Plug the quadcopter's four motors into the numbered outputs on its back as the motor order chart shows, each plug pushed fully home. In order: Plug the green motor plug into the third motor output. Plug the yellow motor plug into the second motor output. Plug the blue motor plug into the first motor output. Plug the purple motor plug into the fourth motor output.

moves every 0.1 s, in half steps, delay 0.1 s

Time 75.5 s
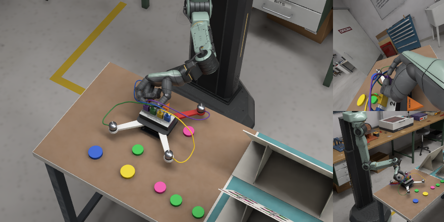C555 R488890527457539419413507549006t527537629i526571631m508554576r486552568e537886644

R498520494
hold
hold
R499512496t496515493i501486492
R499506498502500499500t497514494i501487493
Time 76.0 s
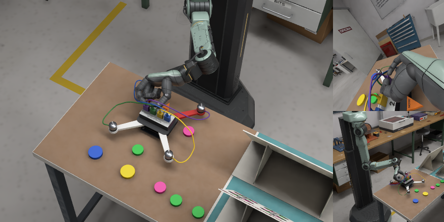C555 R488890528457540419413507549006t527537629i526571631m508554576r486552568e537886644

R499504498500500500500t496512495i500490494m500499503r501499502
R500502500t496506497i500498497m500500507r501497508
R500502500t496502499i499503499m500499512r500498508
Ri500503499m500499509r500499507
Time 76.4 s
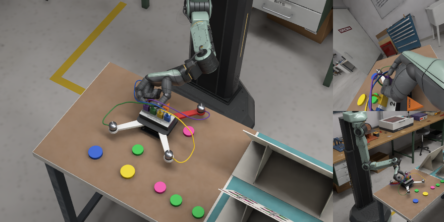C555 R488889527457539419413507549006t525537629i524572631m508553581r487550573e537886644

R497498499501504502500t496502500i500503500m499500506r500499506
R496492495503506503500i500499500
R497488492503506503500t498502499i500499500r500499502
R499488492t501507497i501494498m500500499r500500499
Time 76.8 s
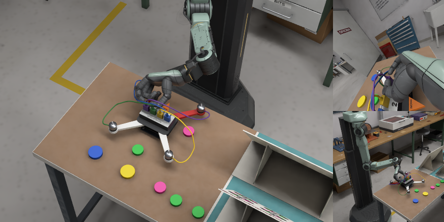C555 R488888527455540420414506552006t521538629i524574631m508553589r487548580e537886642

R499492496501502502500t502512494i502490495m500500496r500500496
R499498498t502514493i502487493
R502504499501500502500t502511495i502490495m500500496r500500496
R502508499501500504500t499493504i499505504m500500504r500500503
